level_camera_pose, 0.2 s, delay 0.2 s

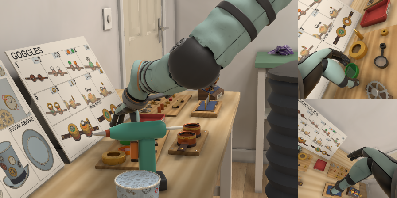R 127 -33 1239, 0 100 0, -81 0 58, 81, tips 13 -10 103, 18 89 104, 3 90 105. L -68 353 1104, 0 100 1, 68 1 -73, 48, tips 12 -9 104, 20 -70 105, 5 -70 105. Camera 374, -1 22 98, 100 3 0
R532492560500600500419500558081t500500500i500500500m500500500 L483588526500600501568501427048t500500500i500500500m500500500

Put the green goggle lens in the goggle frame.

L483588526500600501568501427036t500494500i500507500m500506500
